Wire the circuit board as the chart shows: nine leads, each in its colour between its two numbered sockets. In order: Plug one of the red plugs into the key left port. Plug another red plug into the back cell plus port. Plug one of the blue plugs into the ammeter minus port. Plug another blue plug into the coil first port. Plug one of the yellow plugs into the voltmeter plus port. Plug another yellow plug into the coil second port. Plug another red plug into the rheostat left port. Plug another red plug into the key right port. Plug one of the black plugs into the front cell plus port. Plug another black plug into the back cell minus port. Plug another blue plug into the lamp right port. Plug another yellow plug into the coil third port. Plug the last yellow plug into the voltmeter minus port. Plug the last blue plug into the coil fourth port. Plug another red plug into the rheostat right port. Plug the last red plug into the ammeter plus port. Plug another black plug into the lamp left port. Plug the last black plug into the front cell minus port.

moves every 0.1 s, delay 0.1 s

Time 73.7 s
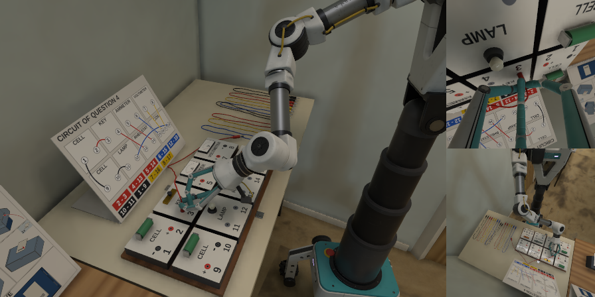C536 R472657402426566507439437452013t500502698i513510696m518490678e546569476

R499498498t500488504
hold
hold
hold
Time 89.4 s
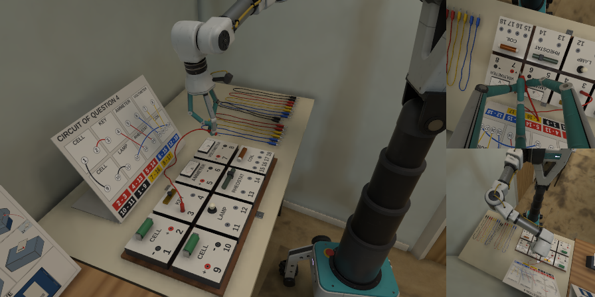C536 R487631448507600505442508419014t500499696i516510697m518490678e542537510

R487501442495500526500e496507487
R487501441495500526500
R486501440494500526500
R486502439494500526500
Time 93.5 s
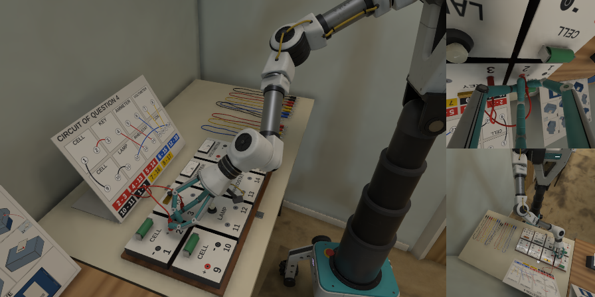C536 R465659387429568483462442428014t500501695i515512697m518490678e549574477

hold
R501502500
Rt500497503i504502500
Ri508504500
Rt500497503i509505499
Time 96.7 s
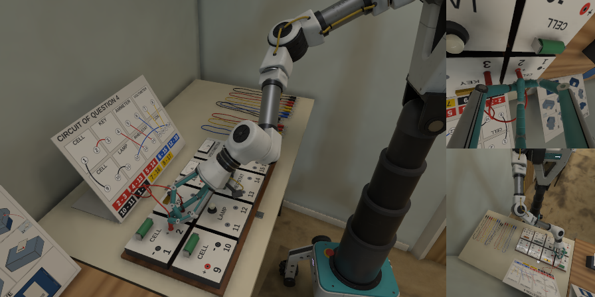C536 R465655387430568478461438432012t500497697i512507697m518490678e548572481

hold
hold
hold
R501499498t500498499
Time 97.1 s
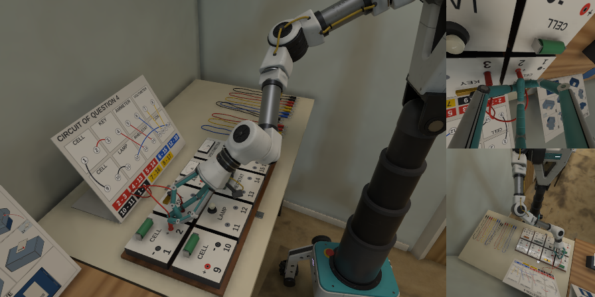C536 R465655387430568478461438432011t500499698i512508697m518490678e548572481

R501500498
R501502497t500498499
R501504498
R501505498t500501501
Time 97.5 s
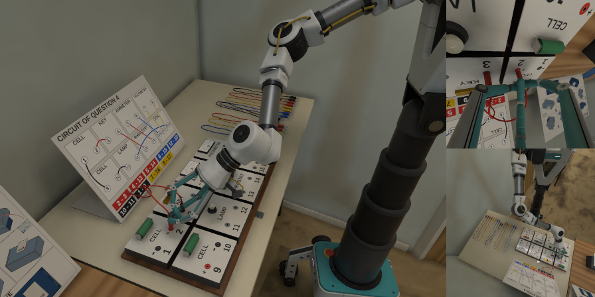C536 R464655387430568478461438432012t500497697i512506696m518490678e548572480

R502507498t500502502
R502508498
R503509498
R503509498
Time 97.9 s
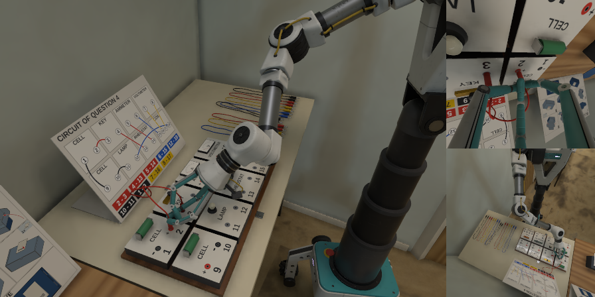C536 R464656387430568478461438432012t500501697i512509697m518490678e548573480

R503510498
R503511498t500493501
R503513498t500489501
R503514498t500485503
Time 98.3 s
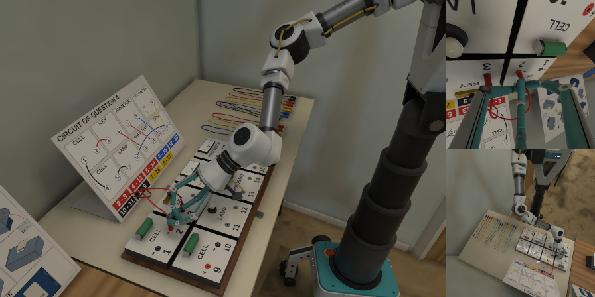C536 R464656387429567478462438432013t500502696i512510697m518490678e549574479

R503513498t500483505
R504511498t500482507
Rt500485507
R503508498
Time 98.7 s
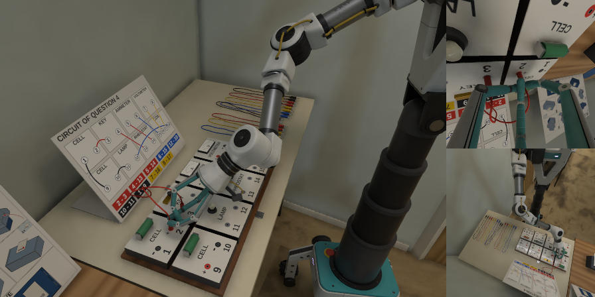C536 R464657387429567478462437432011t500500695i512509696m518490678e549574479

R502505498
R501501497
R501499498
R501499498t500502500
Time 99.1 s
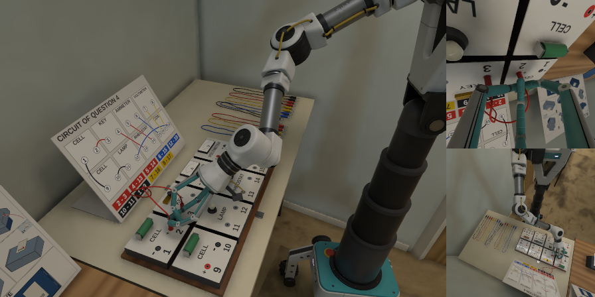C536 R464657386430568478462438432013t500496698i512507696m518490678e549574479

Rt500506499
Rt500509498
Rt500509497
Rt500509497
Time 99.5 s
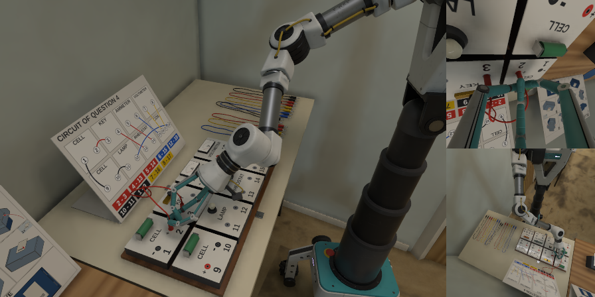C536 R464656386430568478461438432011t500499698i512508696m518490678e549573479

Rt500508496
Rt500507496i513507499
Rt500505496i512506498
R501499498t500503497i512506498
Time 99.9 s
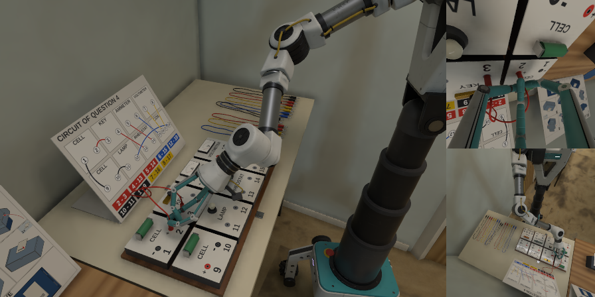C536 R464657387430568478461438432015t500502696i517511695m518490678e549573480

Rt500499499i507504500e499497500
Rt500497502i502501502
Rt500495504i499500502
Rt500494505i497499501
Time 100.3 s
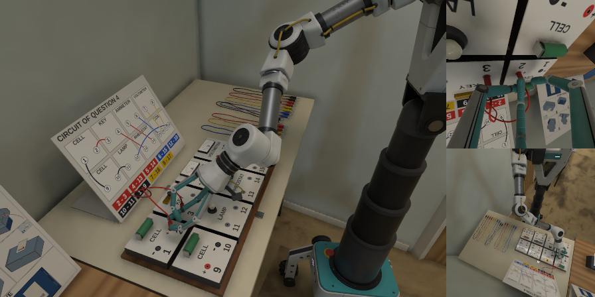C536 R464657386430568478461438432022t500499697i526516696m518490678e548573479

Rt500494504i498499500
Rt500495503
Rt500497501
Rt500498499
Rt500499497
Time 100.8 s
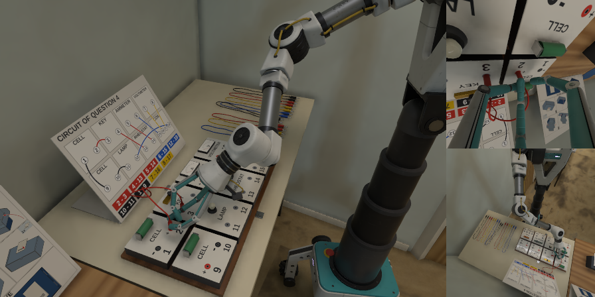C536 R465656386430568478461438432022t500497699i524515696m518490678e548573479

Rt500500496
Rt500501497
R502498499t500502499
R507493501t500503501
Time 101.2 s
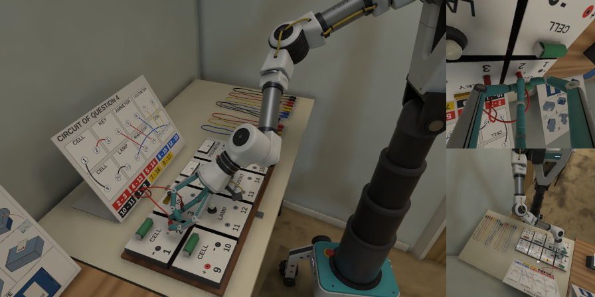C536 R465657386430568478461438432021t500498695i524515696m518490678e548573479

R513485503t500504503
R517470507500500499500t500506503e492484522
R518458512500501496500t500500502e489475528
R518449520499502492500t500498500i499499502e486465535
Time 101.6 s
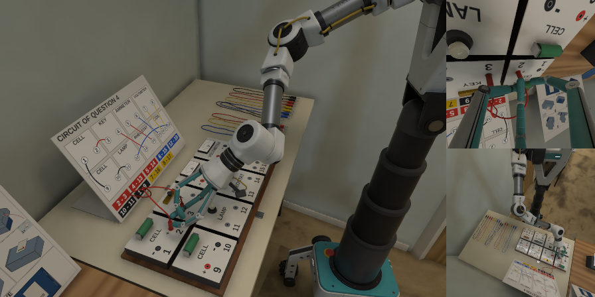C536 R468652388430568478461438432021t500502699i524515696m518490678e547569485

R520449530499504488500t500497499e488460541
R524457542499504484500i499499502e492460549
R528468552499505481500i500499501e498463554
R530480558499505479500e504468556
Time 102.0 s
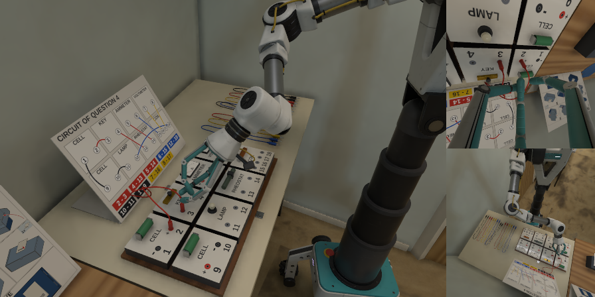C536 R475637398439576479451443434020t500499698i523514699m518490678e544557500

R531487561499506478500i500500501e509470557
R531492562499506477500e512472554
R531495562499506476500e515473552
R531497560498506476500e516474547
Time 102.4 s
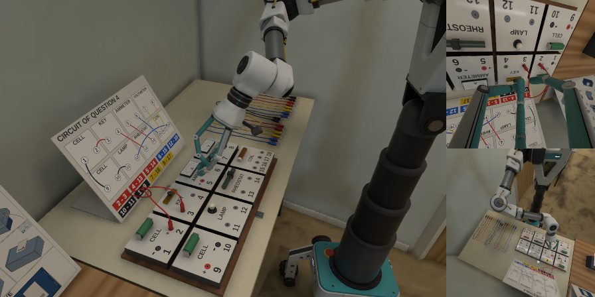C536 R486634417457588481435455439020t500499698i523514700m518490678e547548517

R530498559498506475500
R529498558498507475500
R528498557498506475500
R527498556499506475500
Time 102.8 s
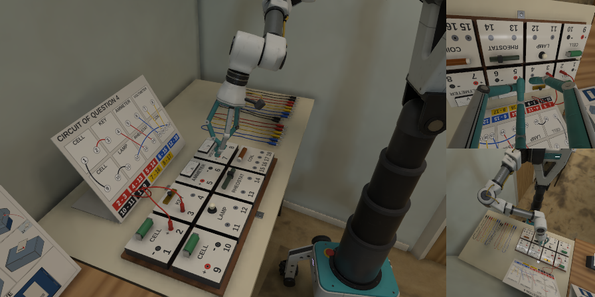C536 R497634436480596480421472445020t500499698i523514700m518490678e554542531

R527499556499506475500
R527498556499506475500
R528499556498506475500e519490525
R528499557498506476500
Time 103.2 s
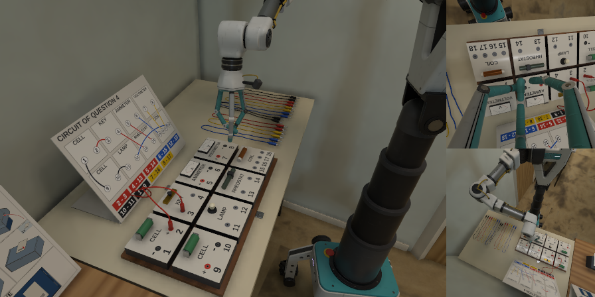C536 R507634455505598479413493451020t500499698i523514700m518490678e560538540

R529501558498506476500
R529504559499506476500
R530509560499506475500
R530515560498506476500
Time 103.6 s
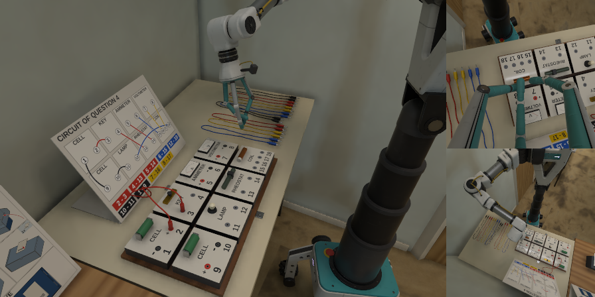C536 R518635473528593475411515457020t500499698i523514700m518490678e566538546

R529522559498506477500e509512506
R527532554498506478500
R525542549499505479500
R521551540499504481500
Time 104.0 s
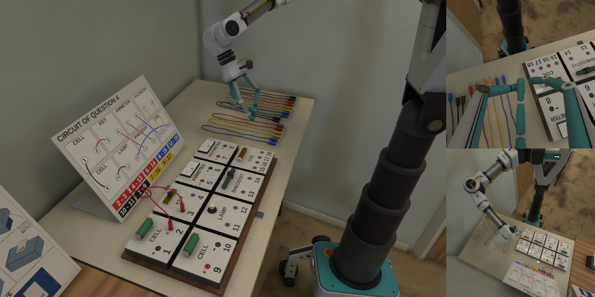C536 R528642492548582470415536462020t500499698i523514700m518490678e568543547

R518556532500504483500
R515555524500503488500
R514550517500502492500
R512541510
